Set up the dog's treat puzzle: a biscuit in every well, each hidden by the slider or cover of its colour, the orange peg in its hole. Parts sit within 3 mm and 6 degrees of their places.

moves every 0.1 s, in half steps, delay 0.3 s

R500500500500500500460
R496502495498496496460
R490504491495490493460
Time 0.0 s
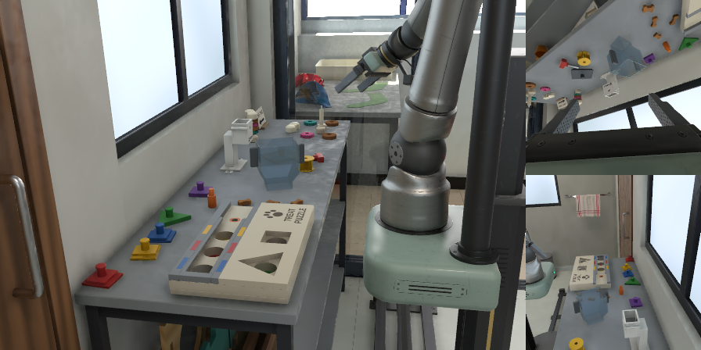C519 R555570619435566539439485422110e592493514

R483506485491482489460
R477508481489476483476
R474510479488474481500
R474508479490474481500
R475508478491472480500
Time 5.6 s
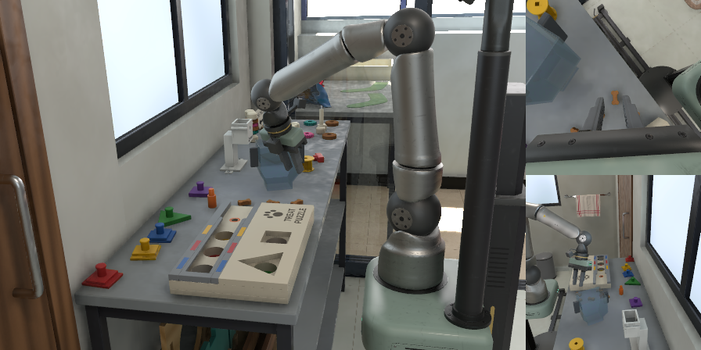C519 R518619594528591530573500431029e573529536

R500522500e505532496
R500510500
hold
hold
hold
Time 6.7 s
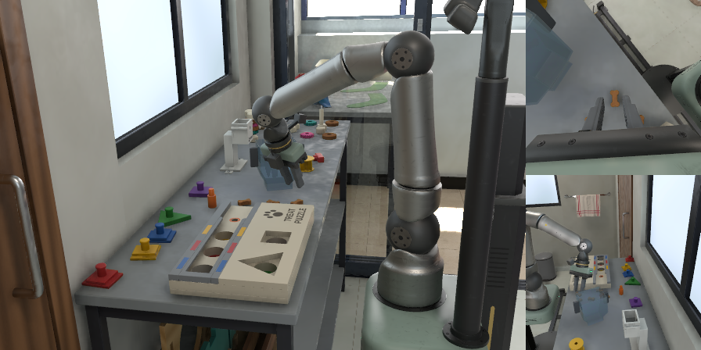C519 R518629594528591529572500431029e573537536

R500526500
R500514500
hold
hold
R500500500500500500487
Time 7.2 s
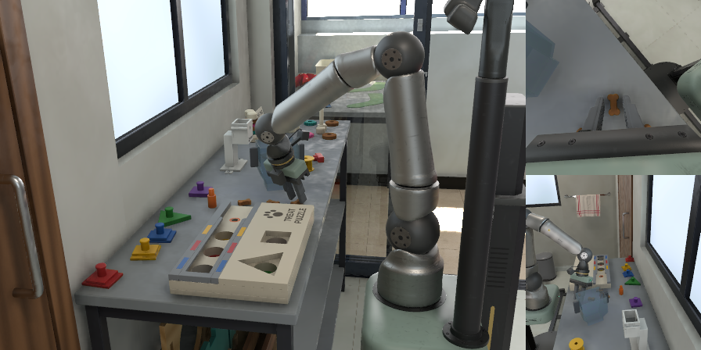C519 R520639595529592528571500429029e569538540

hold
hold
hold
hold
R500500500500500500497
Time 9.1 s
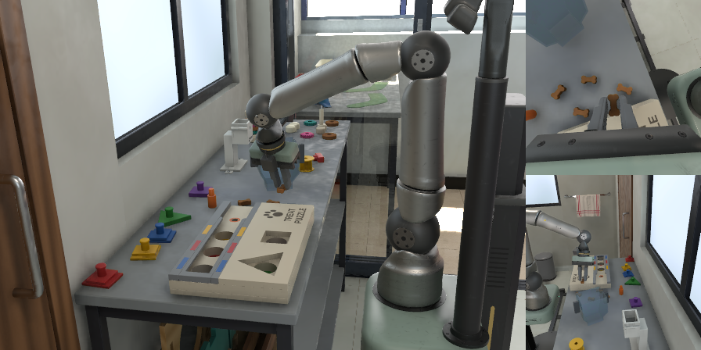C519 R507621573516591537592500460018e580537529

R458500426498466501500
R460500426500466500500
R460500426500464500500
R460500426500464500500
R460500426500466500500
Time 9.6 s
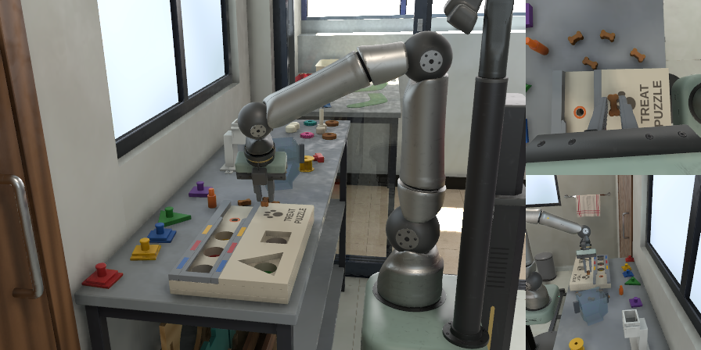C519 R496621552503591540600500493018e579537528

R459502424498466501500
R460502426498464501500
R460500426500464500500
R461500423500466500500
R459500424500466500500
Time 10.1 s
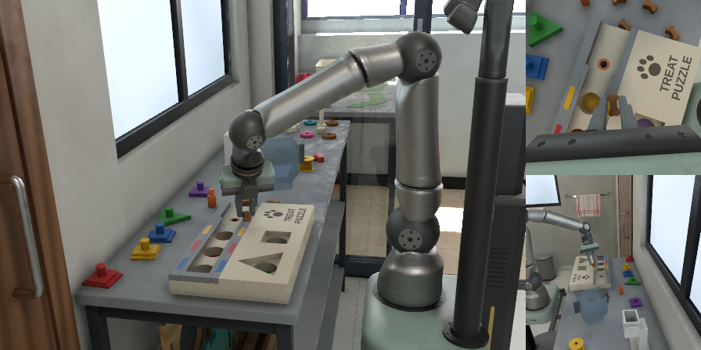C519 R485621531489591539596500526018e573537529

R459502424498464501500
R461504423498464501500
R464508424500466500500
R464512430500468500500e448512505
R470514443500474500500
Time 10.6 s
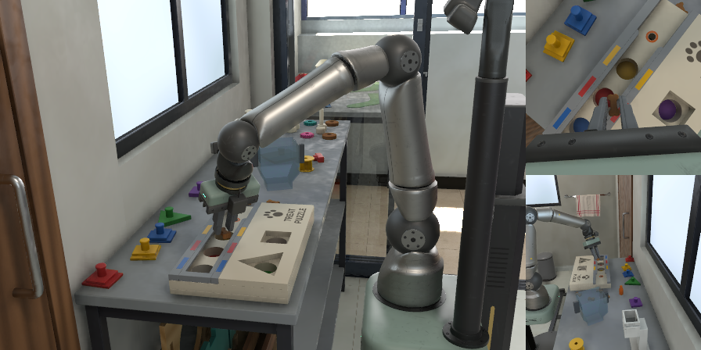C519 R474622510477592533582500557018e563539530

R480514463500482500500
R491508478498490501500
hold
hold
hold
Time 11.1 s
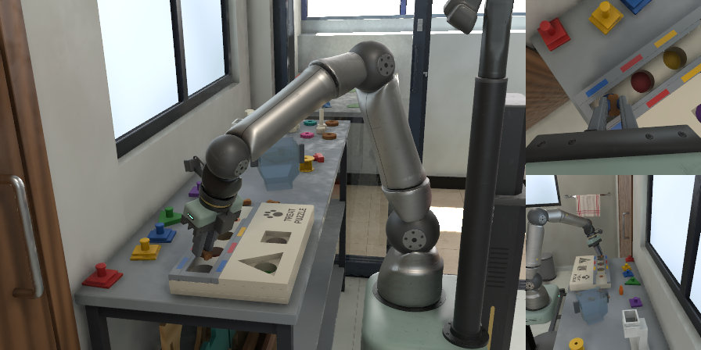C519 R466625495470592527566499575018e552541530

R500516500
R499530498501500502500
R499532498
R500524500
R500520500
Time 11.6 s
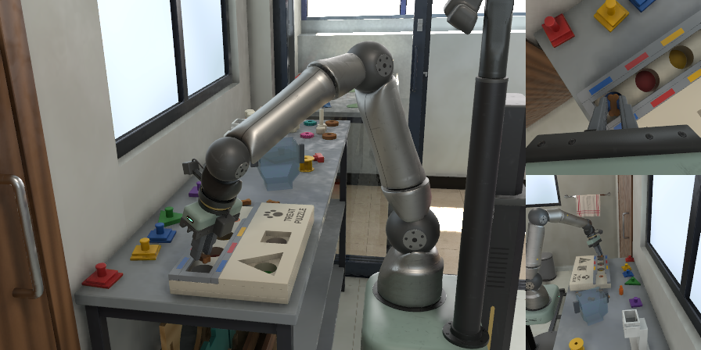C519 R466627495470592526566500575018e551542530

R500516500
R500510500
hold
R500500500
hold
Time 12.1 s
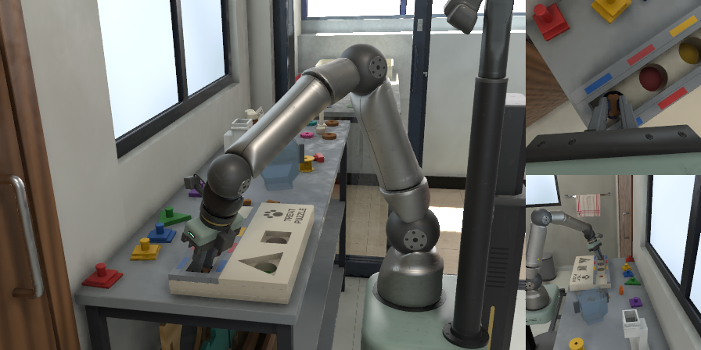C519 R466633495469591527566500575018e549542530

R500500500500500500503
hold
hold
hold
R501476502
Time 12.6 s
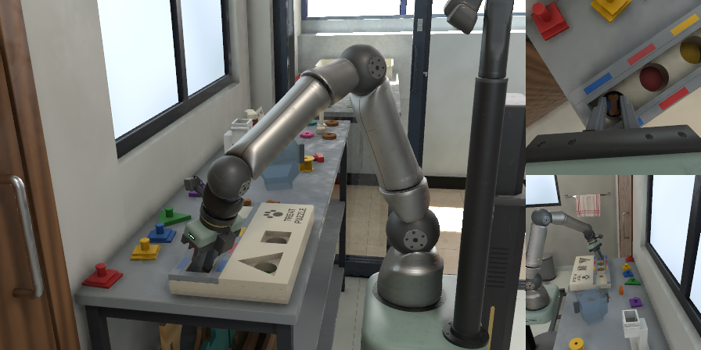C519 R466633495469591527566500575021e549542530

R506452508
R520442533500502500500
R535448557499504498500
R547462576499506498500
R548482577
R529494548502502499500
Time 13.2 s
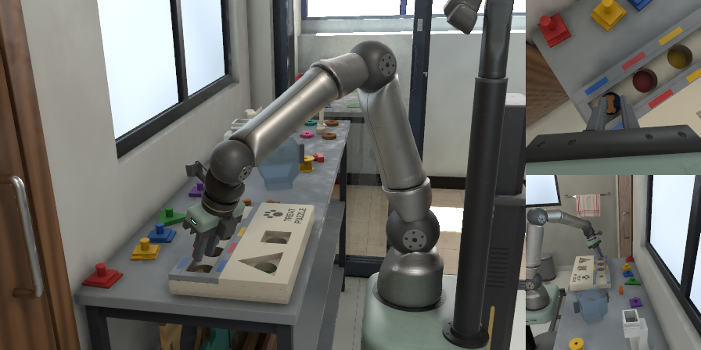C519 R470622501470592527567500574021e561539530

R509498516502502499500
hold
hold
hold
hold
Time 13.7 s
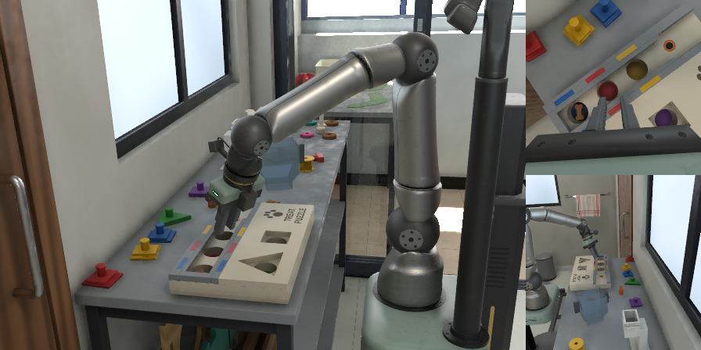C519 R477620512471592528569500573021e574537528

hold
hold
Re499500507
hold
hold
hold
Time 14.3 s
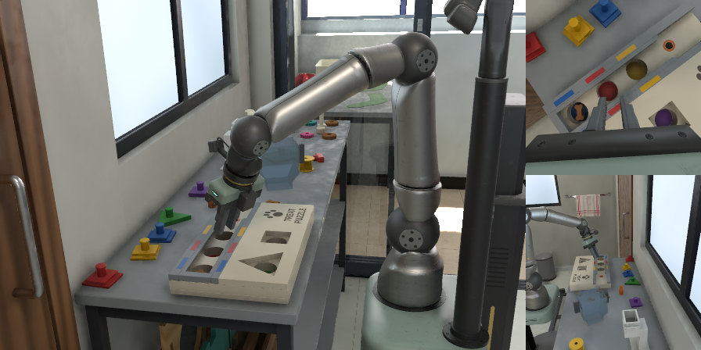C519 R477620512471592528569500572021e573537528

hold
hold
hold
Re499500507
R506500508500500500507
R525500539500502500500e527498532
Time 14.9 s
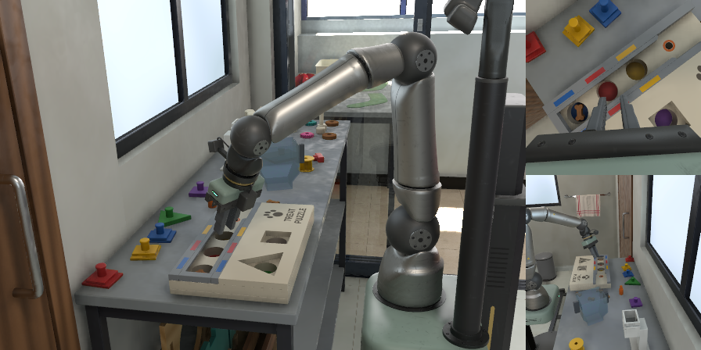C519 R477620512471592528569500572021e573537529

R546500574500504500500
R558500597497506499500
R557500593497506499500
R554500586500506500500
R554500588502506499500
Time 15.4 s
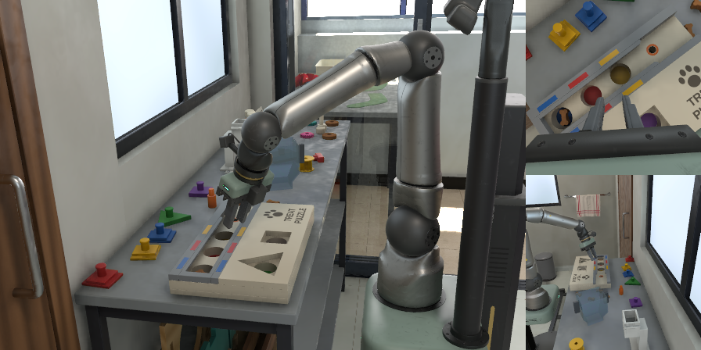C519 R485620525472592528571500571028e583537538

R554500588501506497500e564516543
R554500586e564518543
R554500586500504500500e565522536
R554500586500506500500e564524529
R554502586500506500500e560528535
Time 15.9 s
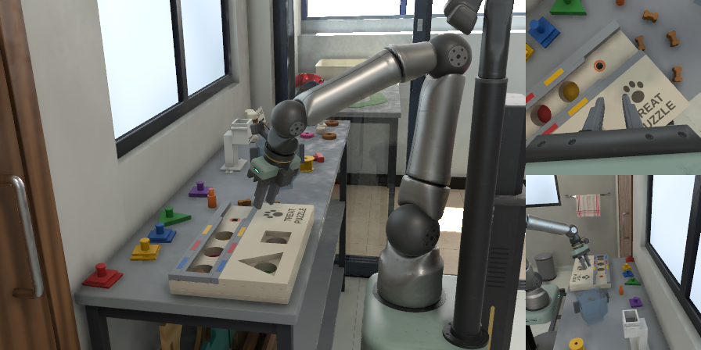C519 R500620549474592529574500568028e601541550

R551510585499506498500e555532544
R549524579499506498500e547536545
R542536569e539528531
R527540543502502499500e520512511
R511536517
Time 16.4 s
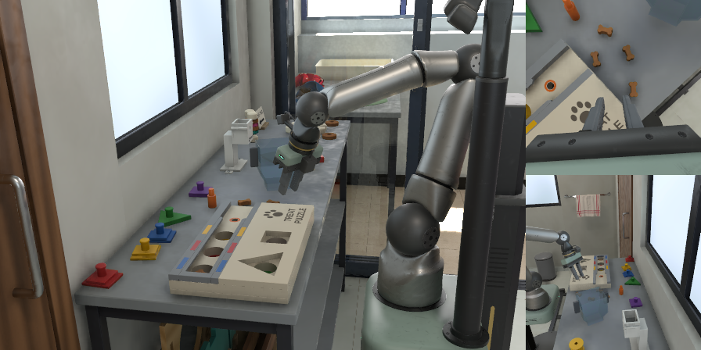C519 R514623572475593529577501564028e617550561

R503522503
hold
hold
R499502503
R493520509500502500500
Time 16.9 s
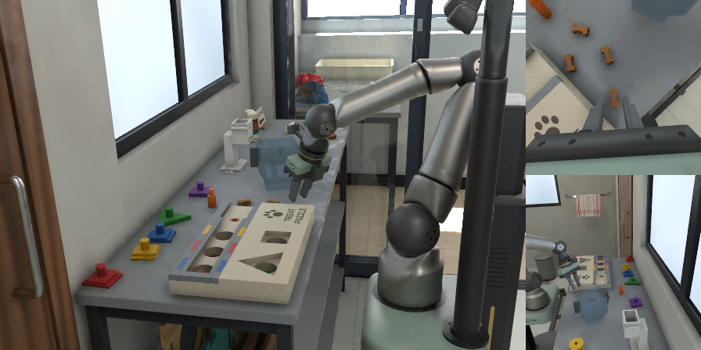C519 R518630578476592530578500563028e619551562

R488538514
R490540508500502500500
R496532502e479490496
R500518500
hold
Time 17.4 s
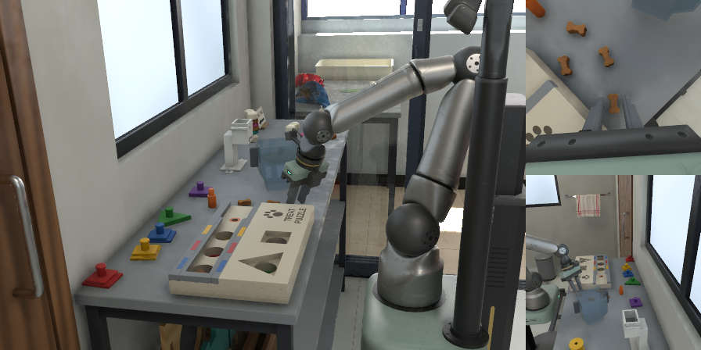C519 R517636580476592530579500562028e614548560

hold
R500500500500500500488
hold
hold
hold
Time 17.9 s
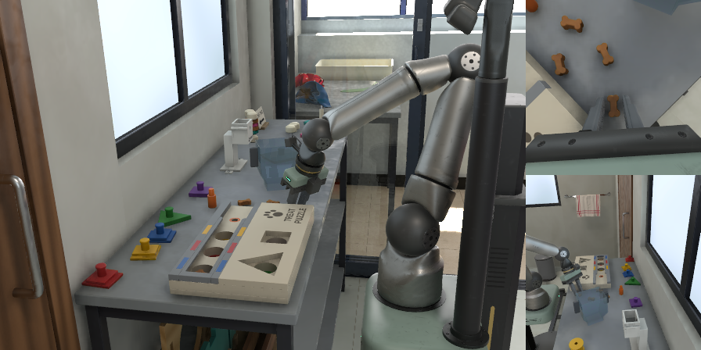C519 R517639580476592530579500562019e613547560

R500500500500500500497
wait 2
R499474498
R496444495500498500500
R484426478500490500500e519514520
R469424457500482500500e503510523
R454440437500472500500e479498517
R443464422500466500500e459488511
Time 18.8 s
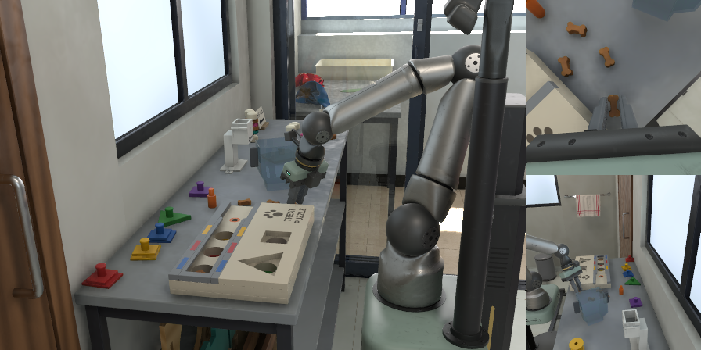C519 R516631579476592530578500563018e617550563

R437484414500464500500e446482505
R439496411500462500500e438480498
R439500413500462500500e438478492
R439500413500464500500e435478486
R439502413498464501500
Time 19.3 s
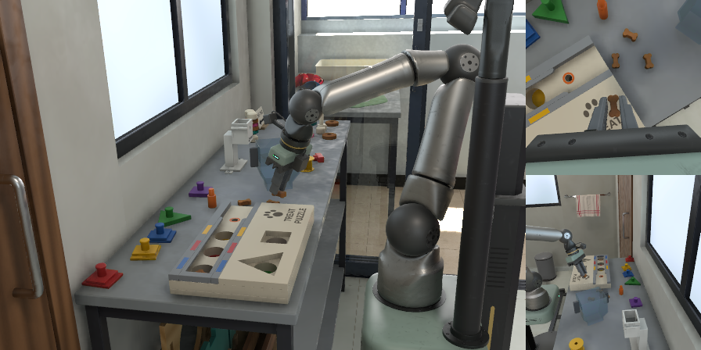C519 R502619559468592522556500583018e605546565

R439502413498462501500
R439502413500462500500
R441504412500462500500
R442510414498464501500e438486446
R444516419498466501500e443488437
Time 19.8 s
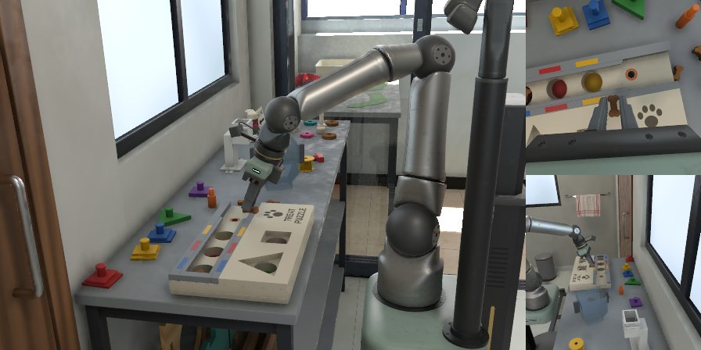C519 R485619535463593509524500597018e587540557

R456522436501472502500
R471522458501482502500
R486514482498492501500
R496504495
hold
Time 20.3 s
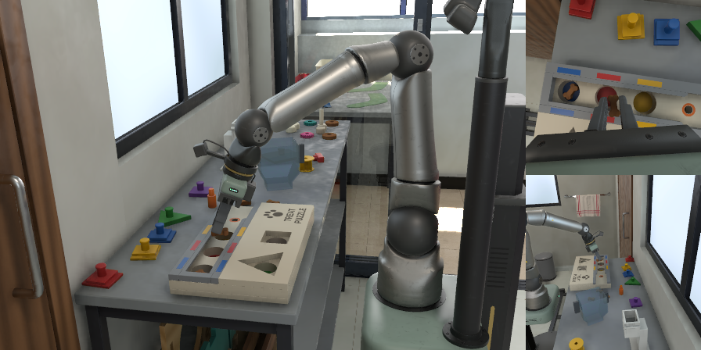C519 R471624514462592499494499600018e574537539

hold
R500518500500498500500
R502532499
R501532497
R501524502
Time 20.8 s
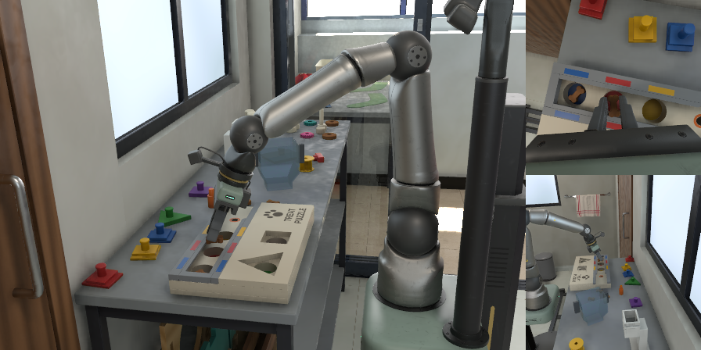C519 R470626513462592497491500600018e573537537

R500520500
R500518500
hold
hold
hold
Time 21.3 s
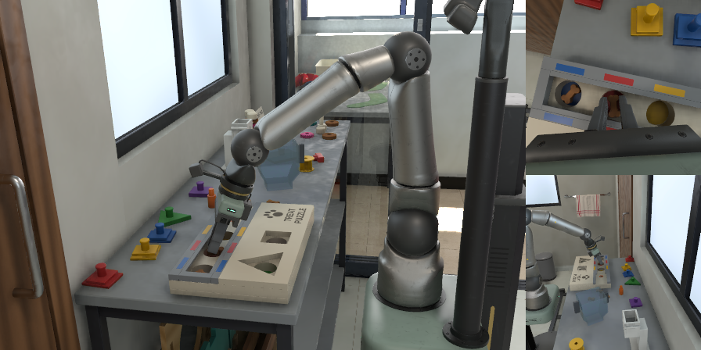C519 R470632513462592497491500600018e571537531

R500500500500500500504
hold
hold
hold
hold
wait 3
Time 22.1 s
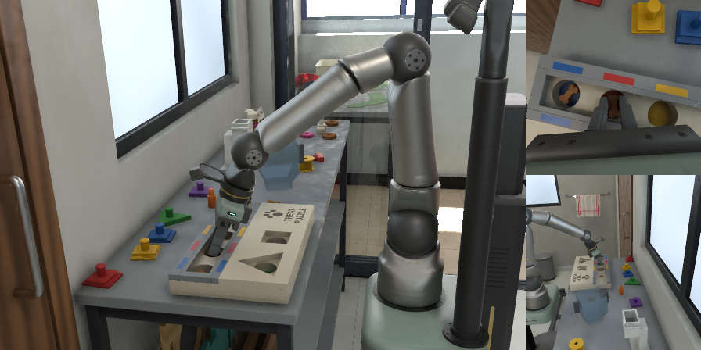C519 R470633513462592497491500600022e571537531

R502476506500502500500
R507452517500504500500
R520450548500510500500
R531462578501518502500
R538476595499522503500e551516591
R541490598499522503506e555518574
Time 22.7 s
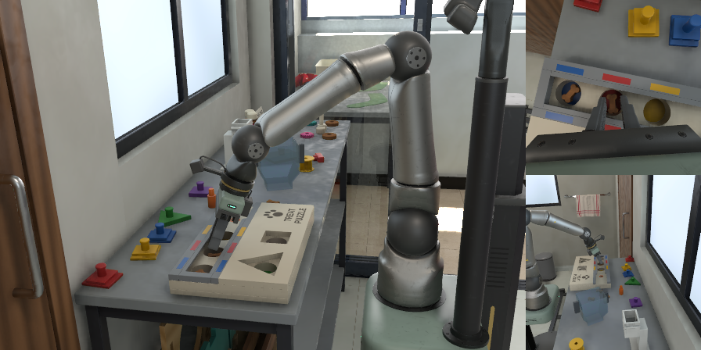C519 R471627516462592497493500600022e575538543

R540498600501524502500e556518557
R541500602501524502500
R541500602501522502500
R543500601503522501500e557518526
R542500600503524501500e552518521
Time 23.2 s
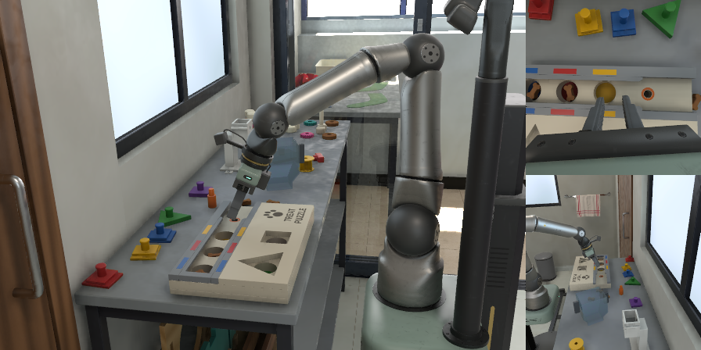C519 R482622542460591506514500599028e591543562

R542500600501524502500e549516514
R542504600501524502500e546514507
R540508600501522502500e540512503
R539516598503522501500e532510498
R538524590503522501500e522506495
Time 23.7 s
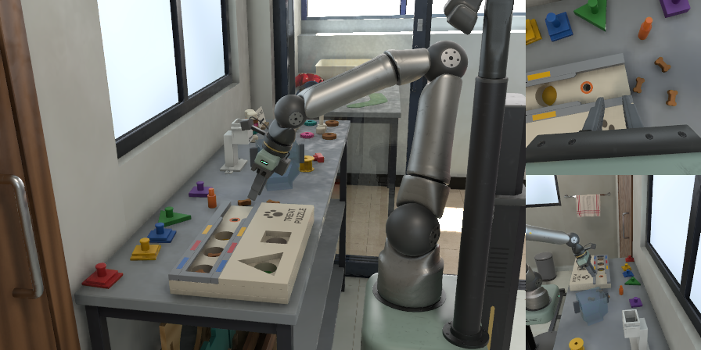C519 R494622570460591515535500594028e606547567

R528530566500516500500
R518530542500510500500
R509518520
hold
hold
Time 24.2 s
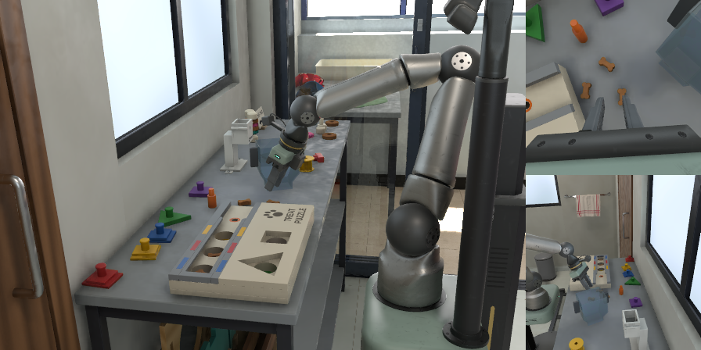C519 R503629593463590522552501585028e611549567

hold
hold
R493512503
R486524508500502500500
R488532507
R494532502
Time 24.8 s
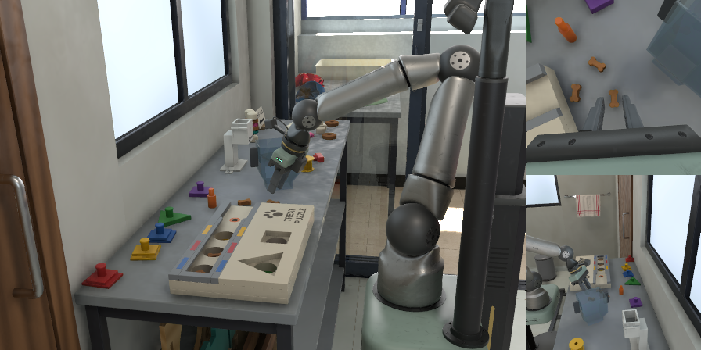C519 R504630594463590523553500585028e609548567

R498528501
R500520500
R500510500
hold
hold
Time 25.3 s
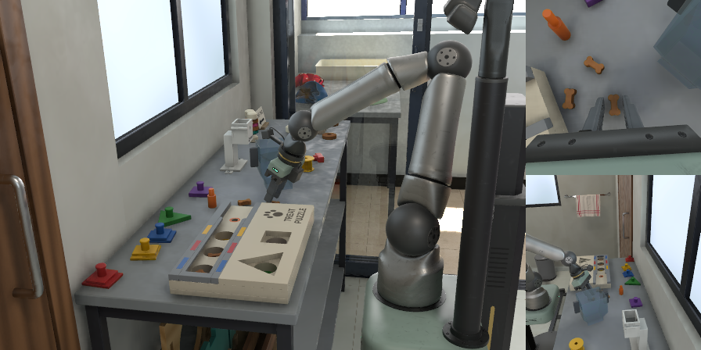C519 R501638595463590523553500585028e603546565

R500500500500500500488
hold
hold
hold
hold
